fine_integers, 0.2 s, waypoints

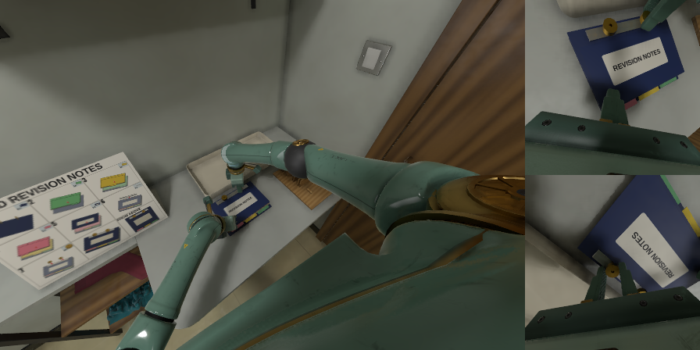R 560 -190 43, -1 0 -100, -90 43 1, 24. L 435 -79 37, 36 -37 -86, -46 -87 18, 0. Base. Head -31 50. Camera 109 -40 681, 55 -33 -77, -51 -86 0
55989,-18984,4267,16740,-26498,-96,2350,43542,-7945,3699,27079,-6113,6400,0,0,0,0,-5374,8722

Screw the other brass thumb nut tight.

56067,-18917,4218,16731,-26515,-102,3750,43485,-7843,3261,27133,-6126,6305,0,4,5,2,-5374,8722
